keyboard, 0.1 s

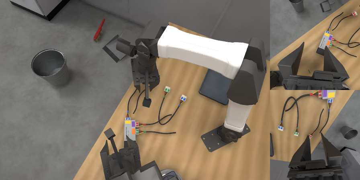R 36 612 275, -4 100 4, -99 -3 -13, 38. L -63 628 93, -21 79 58, 97 7 24, 66. Camera 729, 0 91 41, 100 0 0

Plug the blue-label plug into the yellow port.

esc
